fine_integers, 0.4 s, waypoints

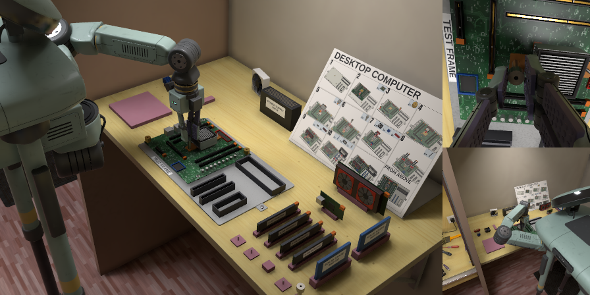R 563 37 925, 1 0 -100, 99 10 1, 18. Base. Camera -71 -976 1761, 48 65 -60, 80 -59 0
56307,3702,92504,20982,23279,147,1779,0,0,0

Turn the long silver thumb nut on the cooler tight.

56330,3724,92522,20761,23475,181,967,-19,9,-1
